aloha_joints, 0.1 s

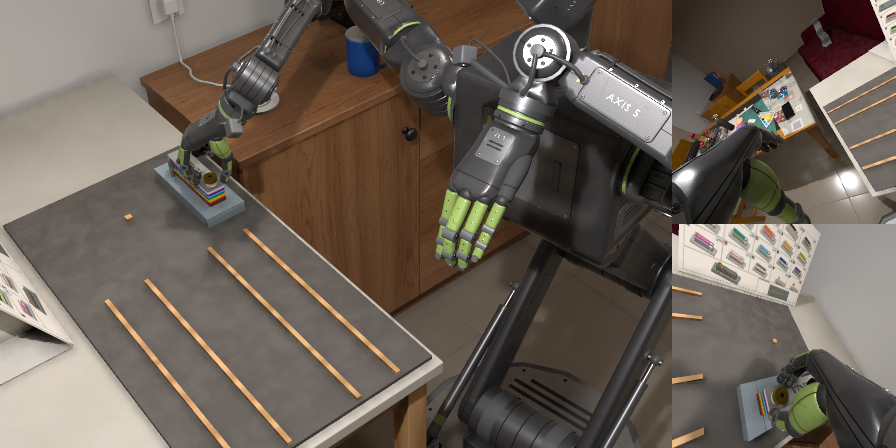R joints 54 115 -64 129 58 -67 84, 299 -531 926, 0 0 -100, 58 -82 0, 36, tips 15 21 125, 24 72 125, 7 72 126, -10 41 66, -22 39 60. L joints 131 35 -79 115 99 -101 80, 365 91 1190, 0 0 -100, -100 0 0, 96, tips 15 12 123, 21 -106 124, 4 -106 125, -13 -107 122, -28 -104 102. Torso joints 360. Base. Camera 1082 577 1945, -53 -54 -65, -67 74 -6
[2.282, 0.619, -1.371, 2.000, 1.722, -1.765, 1.402, 1.00, 0.015, 0.012, 0.123, 0.021, -0.106, 0.124, 0.004, -0.106, 0.125, -0.013, -0.107, 0.122, -0.028, -0.104, 0.102, 0.936, 2.012, -1.119, 2.253, 1.020, -1.166, 1.468, 0.37, 0.015, 0.021, 0.125, 0.024, 0.072, 0.125, 0.007, 0.072, 0.126, -0.010, 0.041, 0.066, -0.022, 0.039, 0.060, 0.360, 0.000, 0.000, 0.000]

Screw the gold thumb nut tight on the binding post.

[2.282, 0.619, -1.371, 1.999, 1.721, -1.765, 1.402, 1.00, 0.015, 0.012, 0.123, 0.021, -0.106, 0.124, 0.004, -0.106, 0.125, -0.013, -0.107, 0.122, -0.028, -0.104, 0.102, 0.930, 2.113, -1.181, 2.201, 1.168, -0.820, 1.012, 0.37, 0.015, 0.021, 0.125, 0.024, 0.072, 0.125, 0.007, 0.072, 0.126, -0.010, 0.041, 0.066, -0.021, 0.039, 0.059, 0.360, 0.000, 0.000, 0.000]
